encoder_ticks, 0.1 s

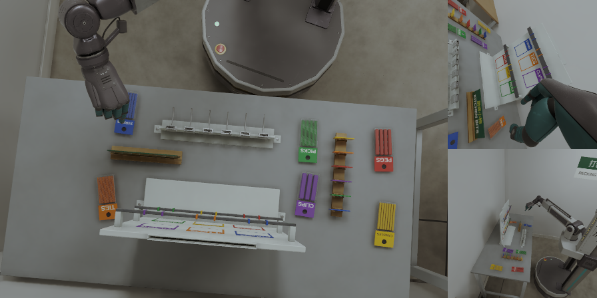R joints 34 97 111 45 -77 -97, 660 -252 1062, 36 -11 -93, 58 81 13, 24, tips 15 19 122, 15 80 123, 6 36 87, -9 31 78, -18 32 70. Torso joints 668. Base. Camera 757 50 2066, -9 -3 -99, -34 94 0
2436,3150,111,2555,1167,950,24,15,19,122,15,80,123,6,36,87,-9,31,78,-18,32,70,668,0,0,2048

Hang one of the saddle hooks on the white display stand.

2433,3110,104,2589,1154,829,23,15,19,122,15,81,123,6,36,86,-9,31,78,-18,32,71,668,0,0,2048
